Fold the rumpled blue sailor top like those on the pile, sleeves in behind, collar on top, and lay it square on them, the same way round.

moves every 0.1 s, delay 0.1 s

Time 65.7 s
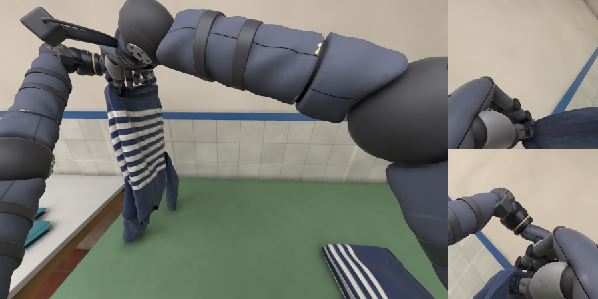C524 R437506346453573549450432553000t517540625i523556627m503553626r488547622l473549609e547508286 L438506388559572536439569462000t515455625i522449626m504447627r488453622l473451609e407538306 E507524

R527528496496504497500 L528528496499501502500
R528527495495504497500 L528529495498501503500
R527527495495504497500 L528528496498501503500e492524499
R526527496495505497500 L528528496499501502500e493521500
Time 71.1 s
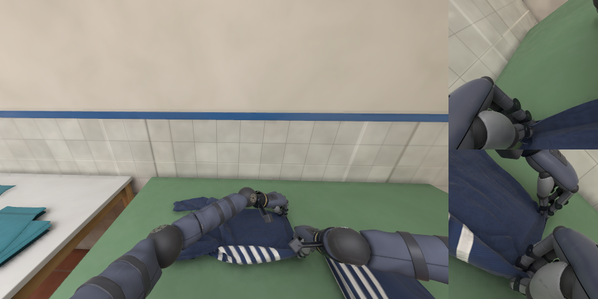C524 R562632329500600500497500600000t517540625i523555627m503553626r488547622l473549609e628552265 L563634371539591514414542469000t514455625i522449626m504447627r488453622l473451609e461597311 E507524

R500500500 E500546
E500571
E500579
E500564
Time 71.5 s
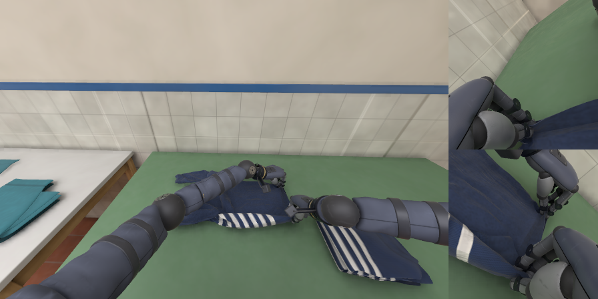C538 R562626330500600500497500600000t517540625i523555627m503553626r488547622l473549609e628546267 L563628373539591514414542469000t514455625i522449626m504447627r488453622l473451609e461591312 E507538

hold
hold
hold
hold
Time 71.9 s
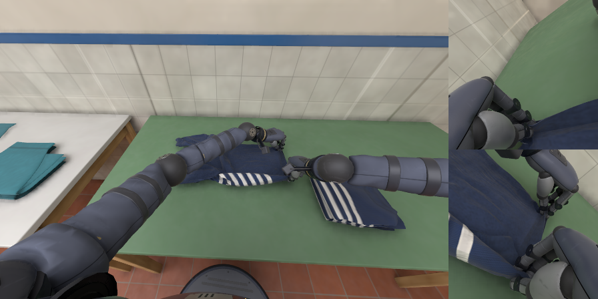C546 R562623331500600500497500600000t517540625i523555627m503553626r488547622l473549609e628544268 L563625374539591514414542469000t514455625i522449626m504447627r488453622l473451609e461588313 E507546

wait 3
Rt502531485i496483492m501492496r500502500l499502500
Rt500511494i498497497m501504499r499511501l498511501
Rt499487499i499515500m501517500r499519501l499523501
Rt499477500i501514500m501520500r500520500l500524500
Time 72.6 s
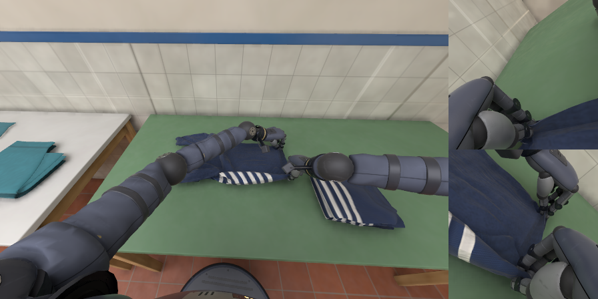C546 R562623331500600500497500600003t516541624i521559626m504559625r487557623l471559610e628544268 L563625374539591514414542469000t514455625i522449626m504447627r488453622l473451609e461588313 E507546

Rt499475500i500518499m500518499r501514499
Rt499486500i500510499m500508500r501508499l502507499
Rt500496500i500504499m500502500r500507499l501503499
Rt500501500
